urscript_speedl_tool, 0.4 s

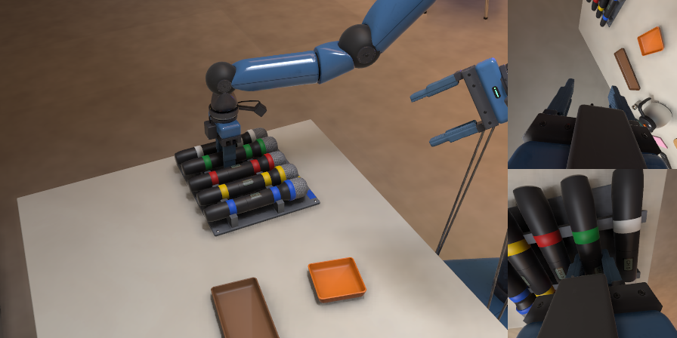R -110 874 1200, -3 100 -1, -38 0 93, 35. L 252 527 814, -86 50 13, 38 78 -49, 66. Base. Camera 916, -3 60 80, 100 5 0

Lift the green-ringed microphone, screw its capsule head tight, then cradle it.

speedl(in_tool([0.000, -0.001, 0.019, 0.00, 0.00, 0.00]), a=5) # right
rq_move(119) # right
speedl(in_tool([0.000, 0.000, 0.000, 0.00, 0.00, 0.00]), a=5) # left
rq_move(75) # left
set_base([0.000, 0.000, 0.000])
